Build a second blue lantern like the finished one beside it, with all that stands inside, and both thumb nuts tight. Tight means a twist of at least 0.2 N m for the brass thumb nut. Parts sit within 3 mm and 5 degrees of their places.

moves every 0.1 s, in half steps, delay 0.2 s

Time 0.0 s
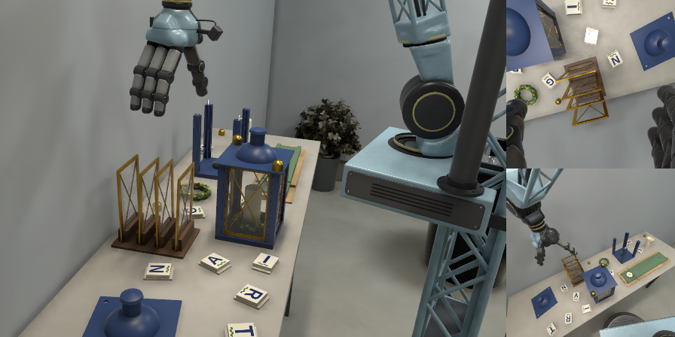C522 R464567508500600500450500413152t500408676i530590678m500590678r470590678e566453540

hold
R501500504
R503502510
R504506520500498500500t500501500i500499500m500499500r500499500
R505510532t500505502i500497501m500497501r500497501
R509514545500496500500t500503500i500497500m500497500r500497500
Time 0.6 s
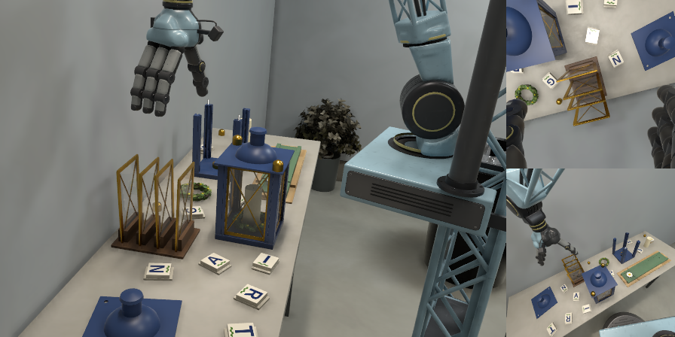C522 R464567510500600500450500413152t500408676i530590678m500590678r470590678e566453540

R512518557500496500500t500505502i500498501m500498501r500498501
R514520569500496500500t500511504i500495502m500495502r500495502
R514524577500494500500t500500499i500499499m500499499r500499499
R513524582500494500500t500500498i500498499m500498499r500498499
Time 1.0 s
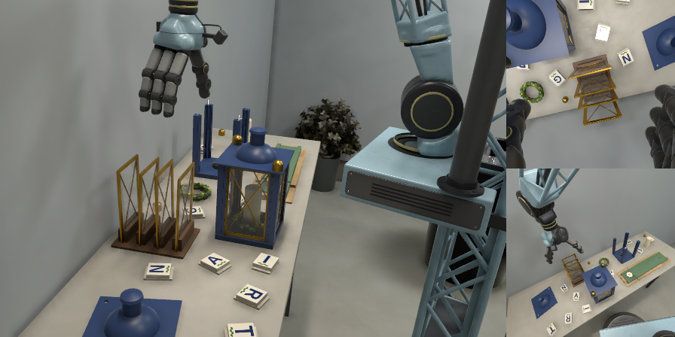C522 R466571520500600500453500412152t500412677i530587679m500587679r470587679e568452542

R516526583500494500500t500497497i500499498m500499498r500499498
R516526583500494500500t500500498i500497499m500497499r500497499
R515526581502494499500t500503499i500496500m500496500r500496500
R515524581502494499500i500495500m500495500r500495500
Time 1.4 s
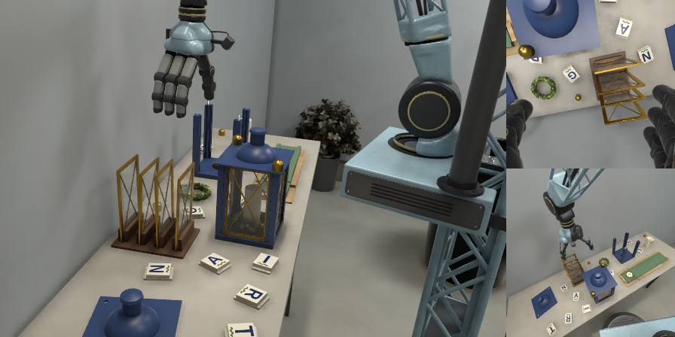C522 R469576538500600499457500410147t500414677i530584678m500584678r470584678e570452546

R517524580500494500500t500504500i500495500m500495500r500495500
R518524582500494500500t500503500i500495500m500495500r500495500
R518524584502494499500t500503500i500496500m500496500r500496500
R515524579t500503500i500496500m500496500r500496500
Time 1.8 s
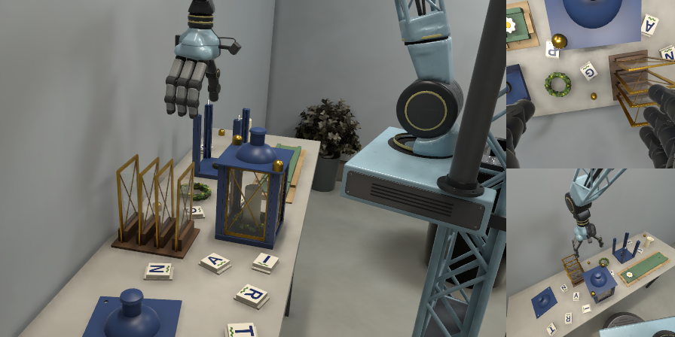C522 R472582555500600499461499408137t500418676i530578678m500578678r470578678e571452551

R513524571501496502500t500503500
R512520561500496500500t500504500i500497500m500497500r500497500
R511516551500496500500t500504500
R506510536t500504500
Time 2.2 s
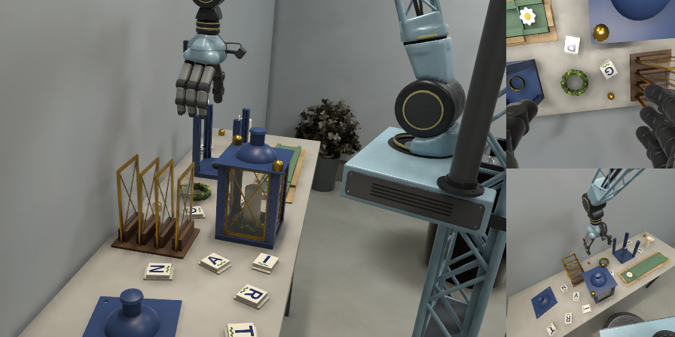C522 R475587572500600499465500406129t500421676i530574678m500574678r470574678e570453556

R504508522t500501500i500499500m500499500r500499500
R503504510t500507501i500495501m500495501r500495501
R501502504502498499500t500501500i500499500m500499500r500499500
Rt500505500i500498500m500498500r500498500
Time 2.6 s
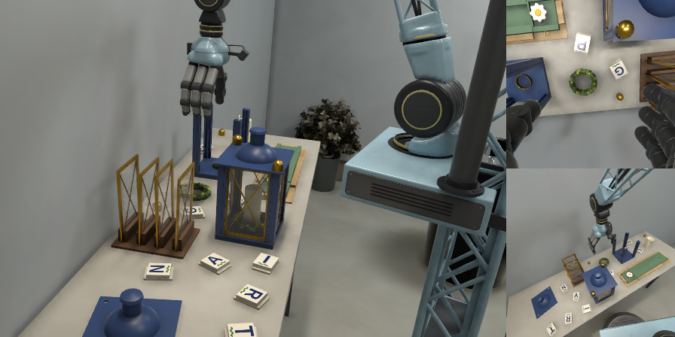C522 R476589579500600499466499406124t500425676i530572678m500572678r470572678e569454560

Rt500499499i500502499m500502499r500502499
hold
R500502500
R498508501
R493520506t500499500
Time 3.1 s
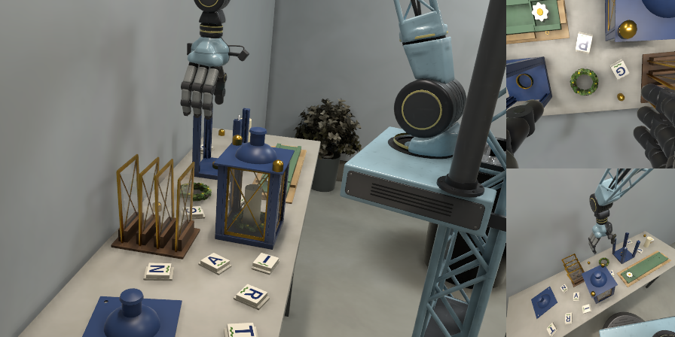C522 R476589579500600500467500406120t500428676i530571678m500571678r470571678e569454560

R490534509
R487548512
R484560515
R480570518
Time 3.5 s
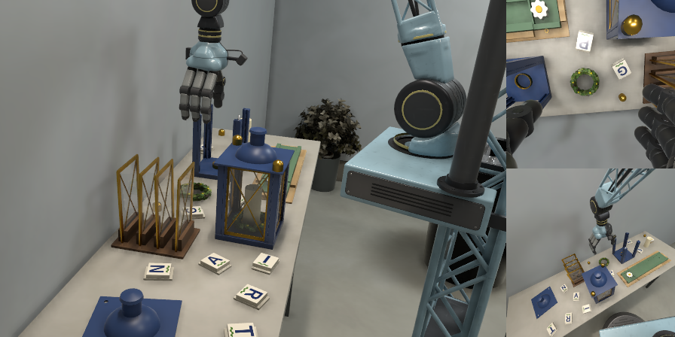C522 R475594580500600500467500406122t500427676i530572678m500572678r470572678e566456562

R481578522
R483582522
R485584519
R487586514
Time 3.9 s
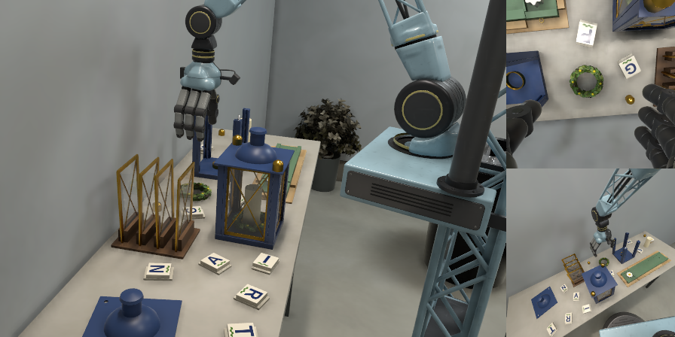C522 R471608584501600500467500406122t500426676i530572678m500572678r470572678e556462568

R491586511t500501500i500499500m500499500r500499500
R494586508
R499586504
R501578502
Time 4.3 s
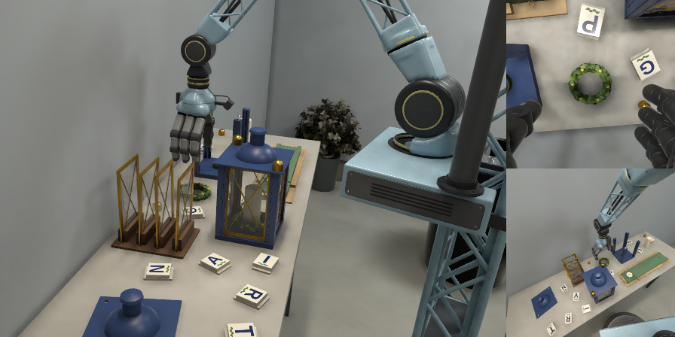C522 R468627587501600500467500406122t500426676i530572678m500572678r470572678e544471575

R502568499
R499554498
R500544500
R500536500
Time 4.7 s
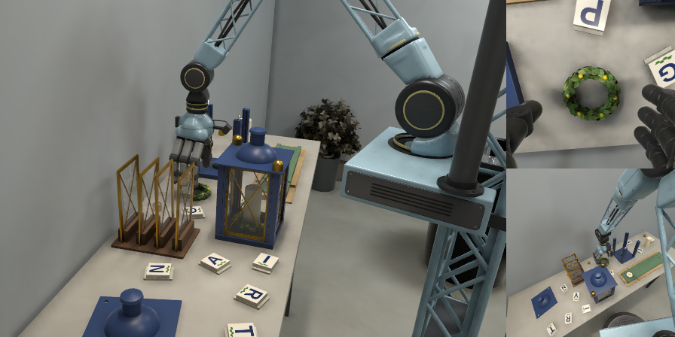C522 R468644587501600500467500406121t500427676i530571678m500571678r470571678e534480579

R500534500
R500528500
R500522500
R502512499
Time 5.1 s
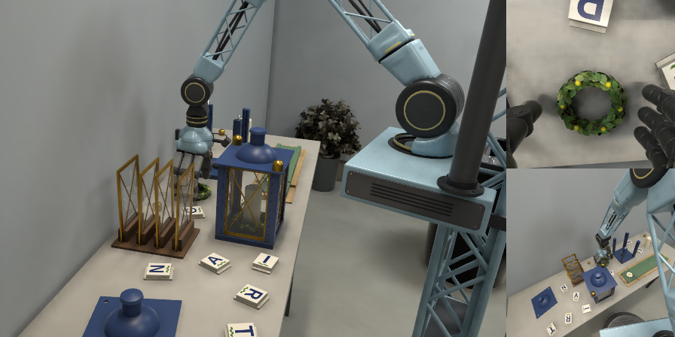C522 R468653587501600500467500406121t500427676i530571678m500571678r470571678e529485580

hold
R500500500
hold
Ri500499500m500499500r500499500
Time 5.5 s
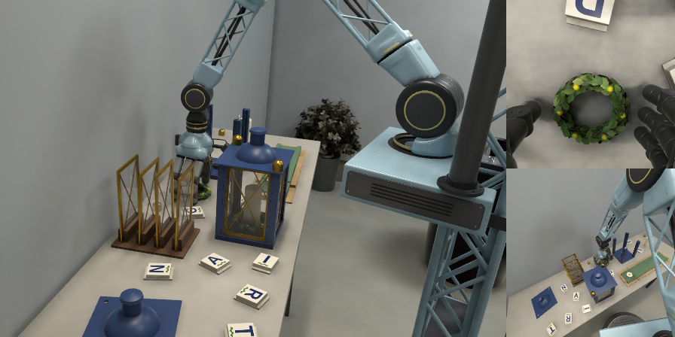C522 R468656587500600500467500406121t500427676i530571678m500571678r470571678e527487580

Rt500501500
Rt500499500
R500502500t500503500i500497500m500497500r500497500
Ri500497501m500497501r500497501
R498504501t500511501i500493501m500493501r500493501
Rt500502500i500496500m500496500r500496500
R498502501t500503500
R498502501t500498500
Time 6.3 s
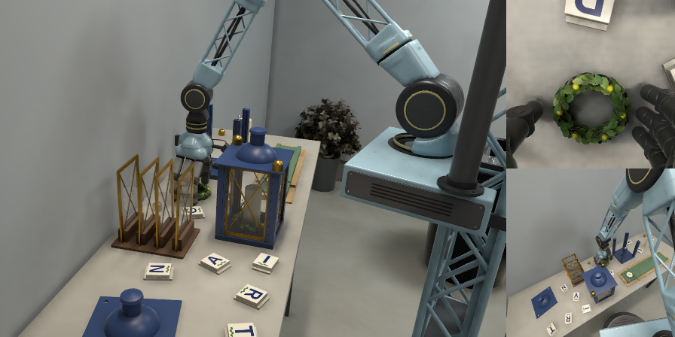C522 R468657587500600500467500406114t500430676i530567678m500567678r470567678e526488580

Rt500505500i500497500m500497500r500497500
Rt500499499i500500501m500500501r500500501
Rt500502499i500499500m500499500r500499500
Rt500499500i500501500m500501500r500501500
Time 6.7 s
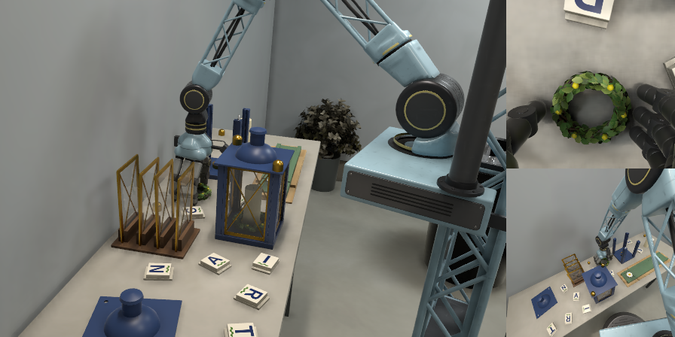C522 R467657587500600500467500406109t500432676i530564678m500564678r470564678e526488580

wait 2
Rt500503500i500498500m500498500r500498500
Rt500506500i500494500m500494500r500494500
Rt500510500i500491500m500491500r500491500
Rt500511500i500489500m500489500r500489500
Rt500509500i500489500m500488500r500489500
Rt500497500i500501500m500499500r500501500
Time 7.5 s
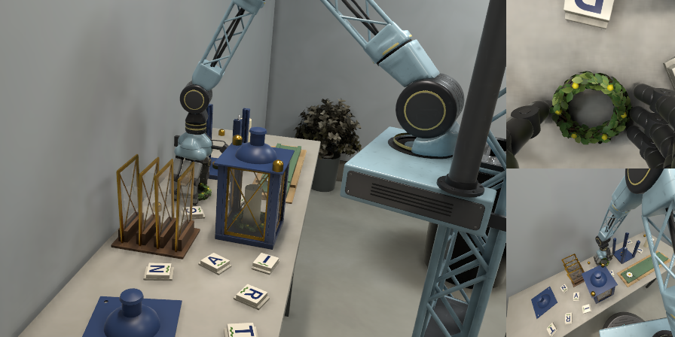C522 R467657587500600500467500406099t500437676i530559678m500559678r470559678e526488580

Rt500501500i500501500m500497500r500501500
Rt500507500i500499500m500495500r500501500
Rt500511500i500496500m500494500r500496500
hold
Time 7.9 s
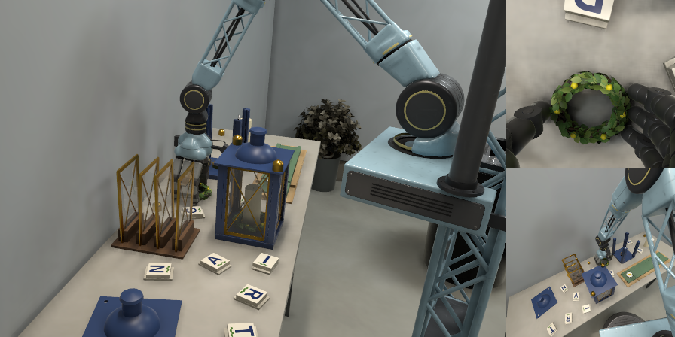C522 R467657587500600500467500406097t500438676i530554678m500558678r470554678e526488580

Rt500513500i500493500m500488500r500493500
Ri500492500m500487500
hold
Rm500487500
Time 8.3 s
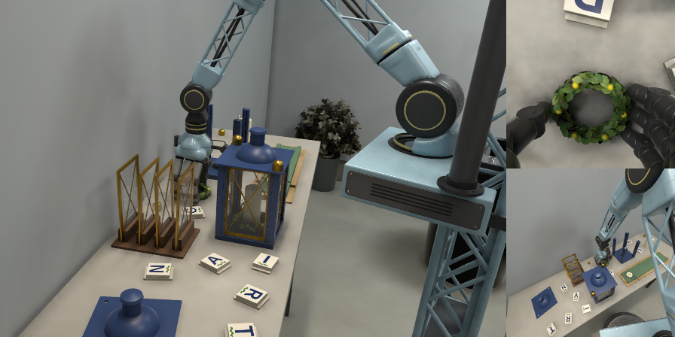C522 R467657587500600500467500406094t500441676i530552678m500559678r470550678e526488580

hold
R501498502
R501494502
R500486500
R501478498
R501470498
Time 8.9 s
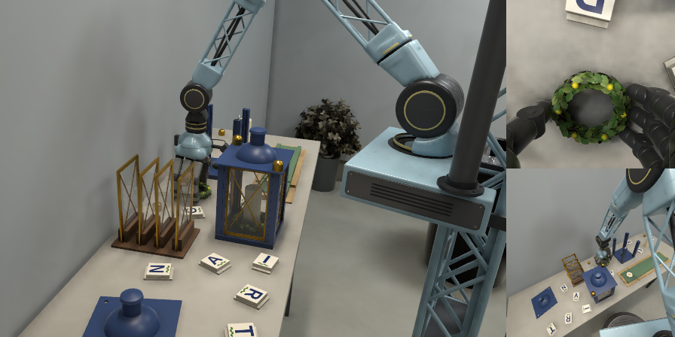C522 R467656588500600500467500406094t500441676i530552678m500558678r470549678e526488581

R500462500
R501456502t500513499r500497499
R501444502
R501432502
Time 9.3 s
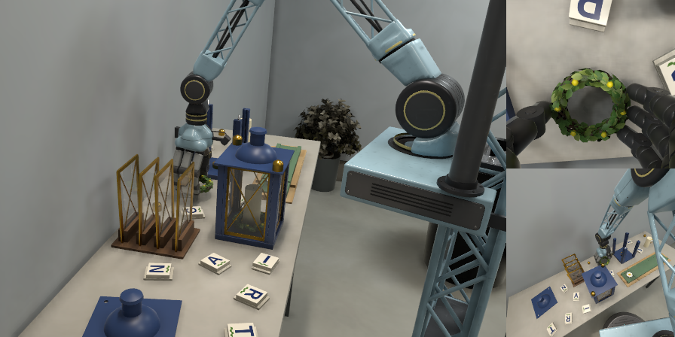C522 R467649587500600500467500406093t500441676i530552678m500557678r470547678e530484580

R503422503
R502416501
R502412501
R502414501
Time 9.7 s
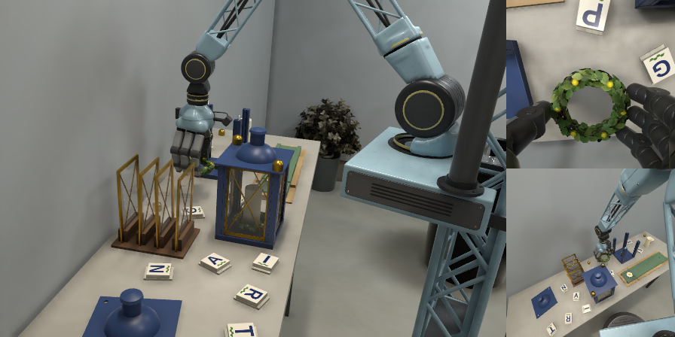C522 R468634588500600500467500406092t500441676i530552678m500557678r470546677e538476578

R501414502
R502414506e543466475
R504416513
R510422526
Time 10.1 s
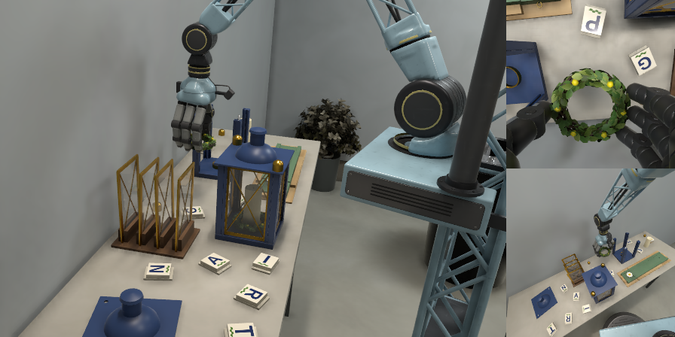C522 R468615588500600500467500406092t500441676i530552678m500557678r470546677e550467574

R517436549500498500500
R523454566500494500500
R529476577499492498500
R529492583499492498500
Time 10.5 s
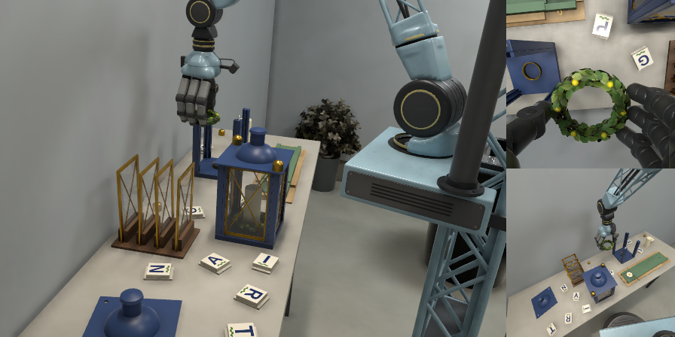C522 R471600596499600501468500405092t500441676i530552678m500557678r470546677e559461571

R527502584500494500500
R528504581500494500500
R528504581500492500500
R528504581500492500500
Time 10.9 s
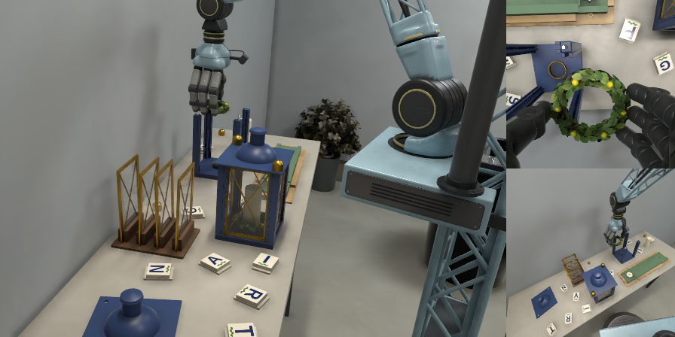C522 R477598613500600500474500404092t500441676i530552678m500557678r470546677e564461577

R527508578502494499500
R523512566502496499500
R513518546502496499500
R507526525
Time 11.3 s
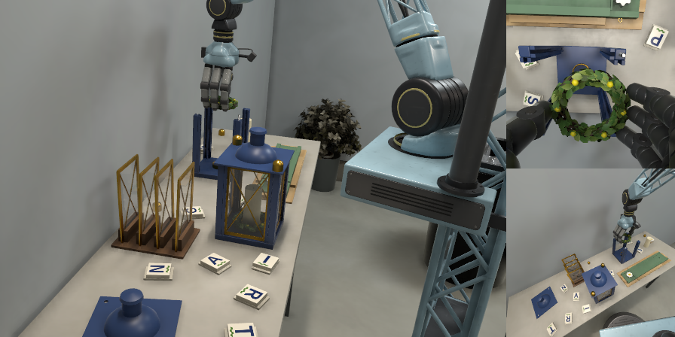C522 R482599630500600500479500402092t500441676i530552678m500557678r470546677e565463584

R503524510
R501516502
hold
hold
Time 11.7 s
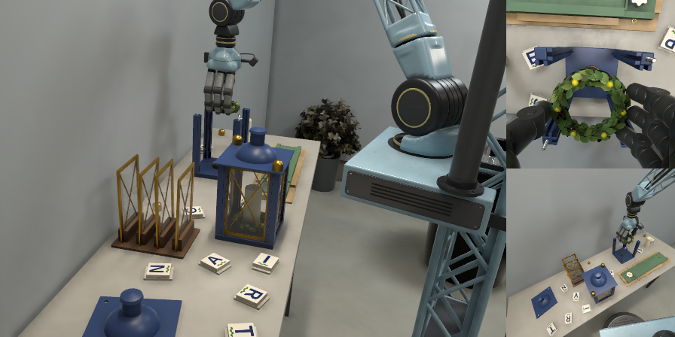C522 R484604636500600500480500402092t500441676i530552678m500557678r470546677e564466589

R500502500i500492499r500499501
R500506500
R498514499
R496526499
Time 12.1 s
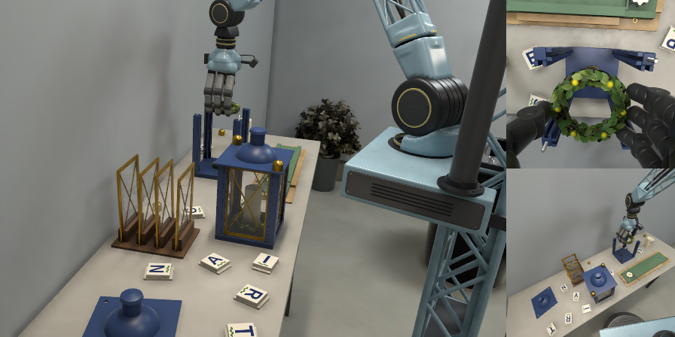C522 R484605636500600501480501402092t500441676i530552678m500557678r470546678e564466589

R494538500
R496550499
R498558499
R500562500
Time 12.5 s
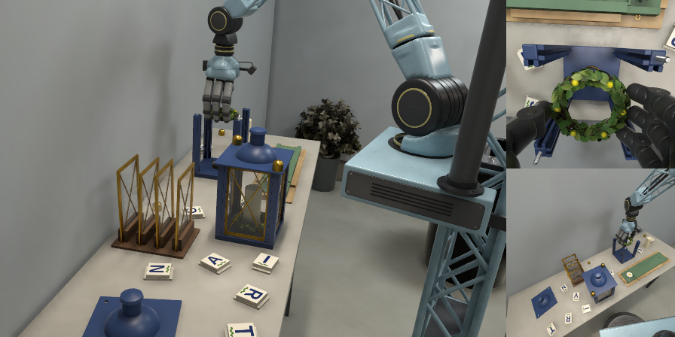C522 R483611635500600500480500402092t500441676i530552678m500557678r470546678e562469591

R500560500
R500560500
R500560500
R500562500
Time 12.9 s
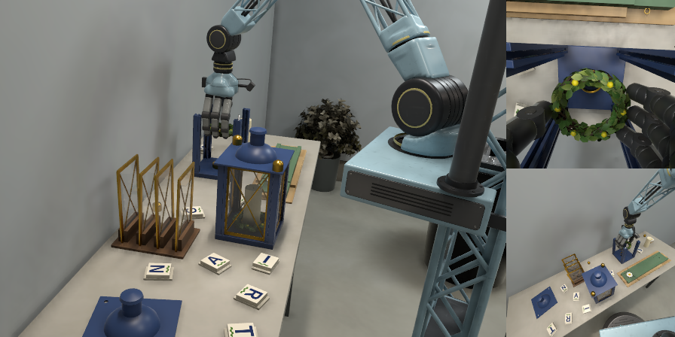C522 R482625635501600500480500402092t500441676i530552678m500557678r470546678e556474596

R502562499
R500560500
R500558500
R500552500
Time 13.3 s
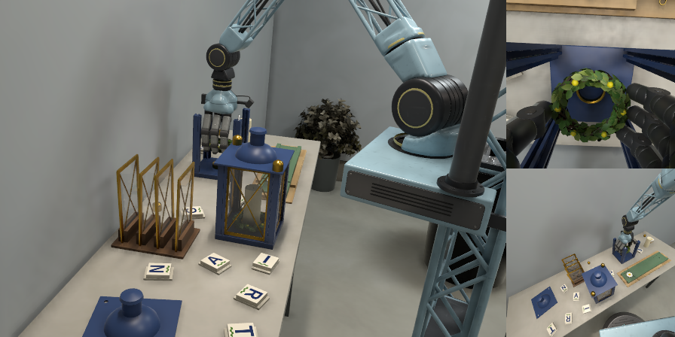C522 R483638635501600500480500402092t500441676i530552678m500557678r470546678e551481601

R500542500
R502530499
R502518499
hold
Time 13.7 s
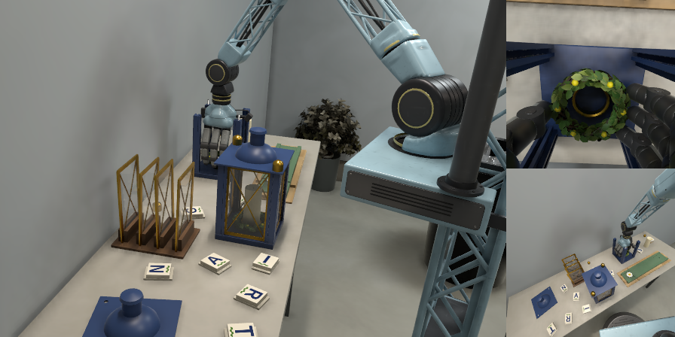C522 R482649635501600500480500402092t500441676i530552678m500557678r470546678e546487604

R499502498
hold
hold
R500506500
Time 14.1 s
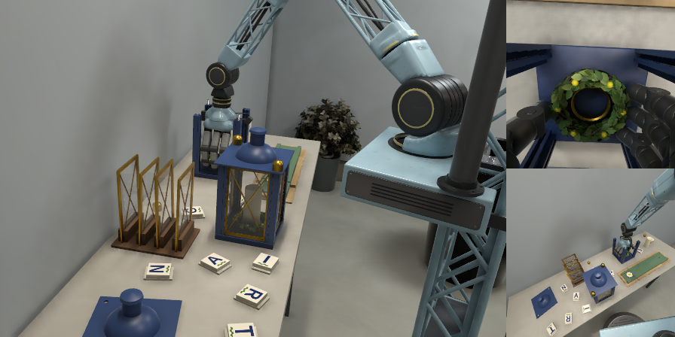C522 R483650635500600501480501402092t500441676i530552678m500557678r470546678e545488605

R500512500
R498514501
R498512501
hold
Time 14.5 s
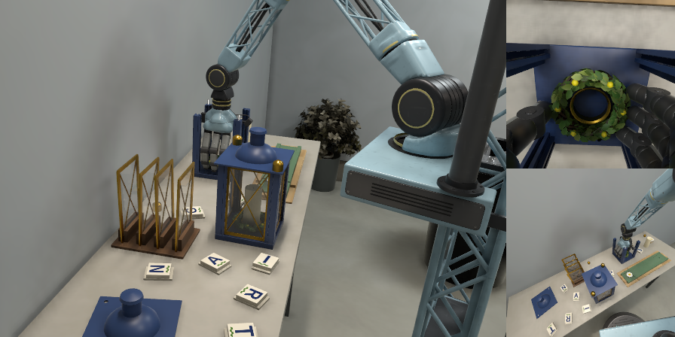C522 R482652635500600500480501402092t500441676i530552678m500557678r470546678e544489605

hold
R500504500500500500500t500506500i500496500m500494500
Rt500501500i500500501m500500501r500499500
Rt500499500i500501500m500501500r500501500
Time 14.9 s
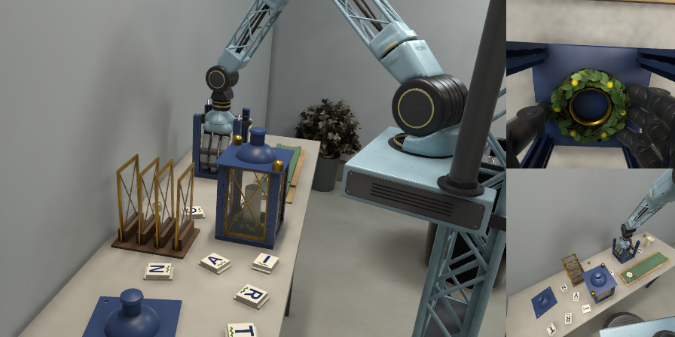C522 R482653635500600500480500402092t500441676i530552678m500557678r470546678e544490606

R500504500i500501500m500501500
Rt500499500i500501500m500501500r500502500
Rt500499500m500502500r500503500
Rt500495500i500506500m500506500r500508500
Rt500491500i500513500m500510500r500516500
Rt500491500i500516499m500513499r500523499
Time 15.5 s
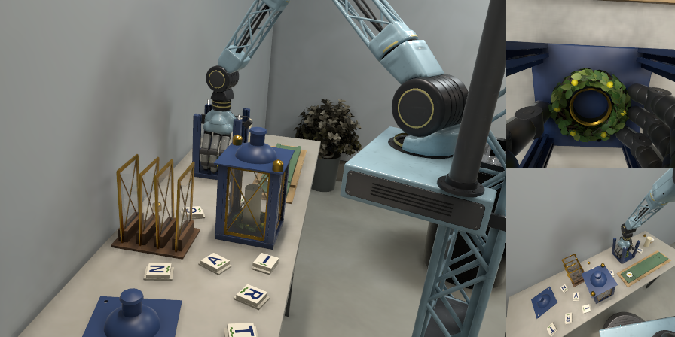C522 R482653635500600500480500402096t500439676i530553678m500558678r470546678e544490606

Rt500496500i500515499m500513499r500523499
Rt500500501i500510499m500505499r500519498
Rt500502500i500499500m500498500r500513498
Ri500495500m500494500r500505499
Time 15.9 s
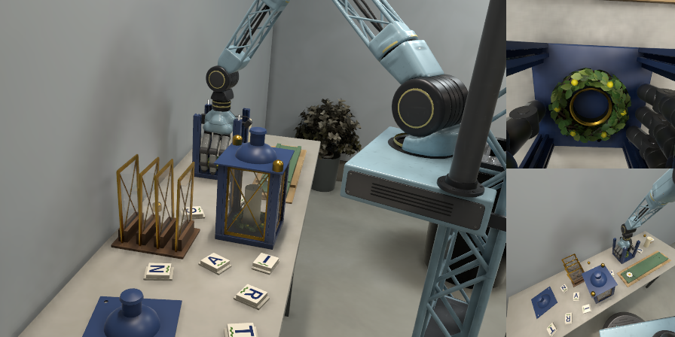C522 R482653635500600500480500402116t500431676i530567678m500570678r470564678e544490606

Ri500494501m500494501r500494502
Ri500498501m500498501r500492502
Rt500499501r500491502
Rt500499500r500494500
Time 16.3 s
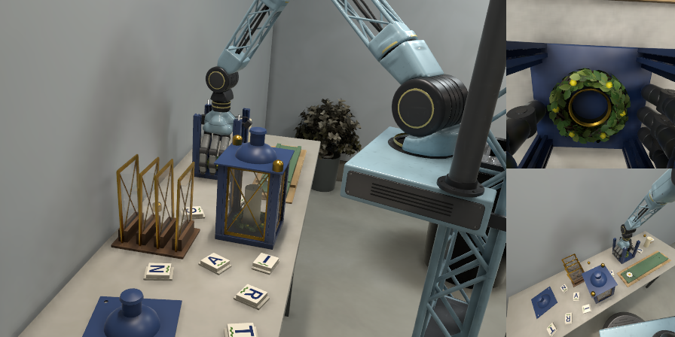C522 R482654635500600500480500402115t500431676i530570677m500570677r470574677e543490606

Rt500503501i500496501m500496501r500497501
Rt500509501i500494501m500494501r500495501
R501496502t500512501i500492501m500492501r500493501
R501490502t500512501
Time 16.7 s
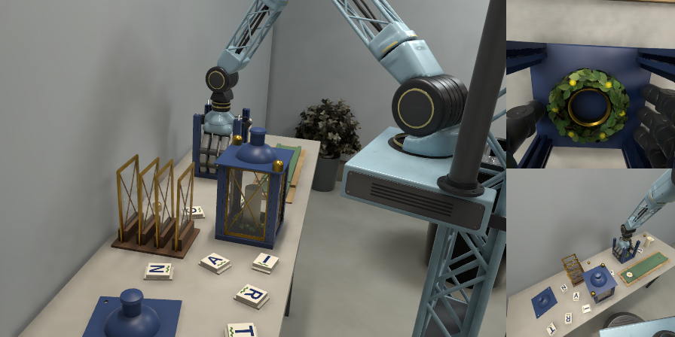C522 R482653635500600500480500402115t500431676i530569678m500569678r470569678e543490606

R503478503
R505462503
R506450500t500507500i500495500m500495500r500496500e522470481
R504446499t500491499i500504499m500504499r500503499
R502434499
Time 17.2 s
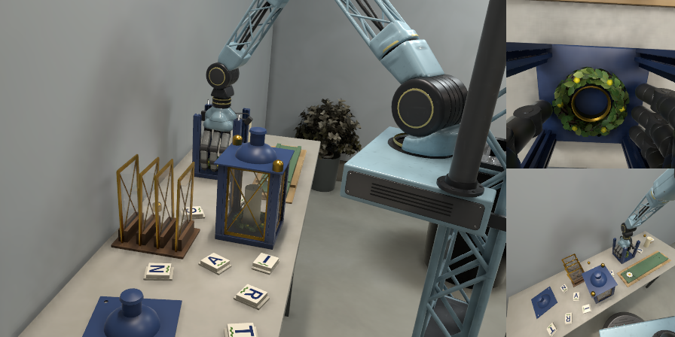C522 R483649636500600500480500402099t500440677i530562679m500562679r470563679e545488605

R501422502
R501416502r500502500
R500414500
R500412500i500501500
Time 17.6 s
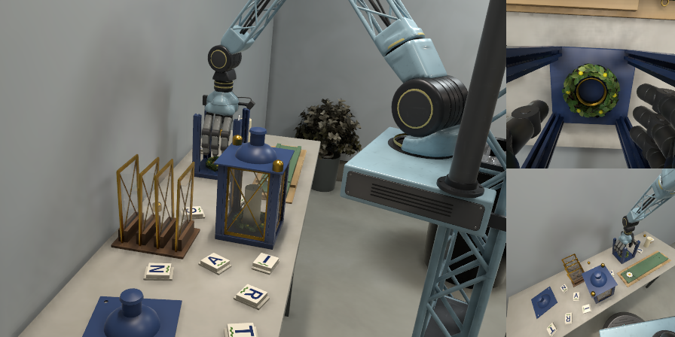C522 R483635636500600501480501402109t500433676i530565678m500565678r470565678e552480600

R502412501
R502412501
R501414502
R504420515t500501500i500499500m500499500r500499500
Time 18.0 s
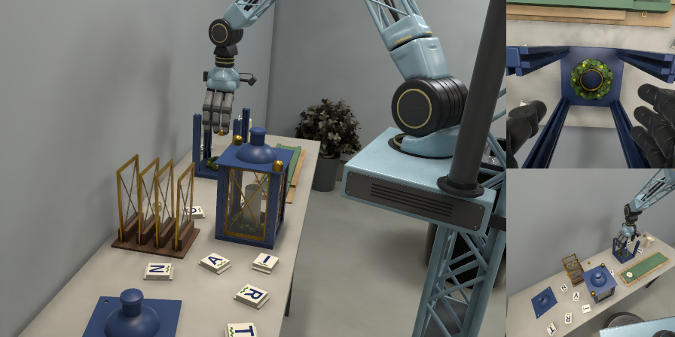C522 R483616636500600501480501402111t500432676i530566678m500566678r470567678e560471593

R513430536
R521452558t500503500i500496500m500497500r500496500
R526478576t500503500i500498500m500499500r500498500
R527496584t500501500m500499500
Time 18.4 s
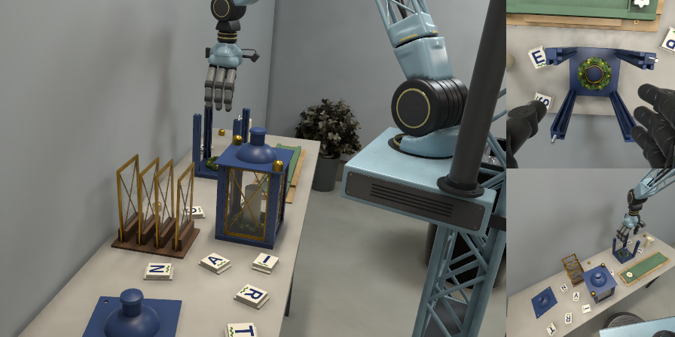C522 R485599639500600501480501402110t500432676i530566678m500566678r470566678e567465589

R527504586t500503500i500497500m500496500r500496500
R528504581t500503500i500495500m500495500r500495500
R528504581i500495500m500495500r500495500
R526504582t500503500i500495500m500495500r500494500
